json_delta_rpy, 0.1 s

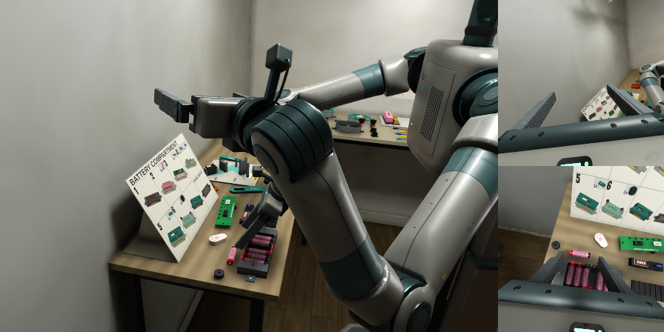R 578 83 942, 51 -4 -86, -8 -100 0, 85. L 641 348 1398, 56 -83 -7, -83 -55 -13, 128. Camera 519 934 1556, 6 -90 -42, -100 -8 4

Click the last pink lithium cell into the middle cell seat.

{"right": {"position": {"x": 8.8, "y": -0.7, "z": -15.9}, "grip": 0.59}, "left": {"position": {"x": -0.3, "y": 0.0, "z": 0.1}}}
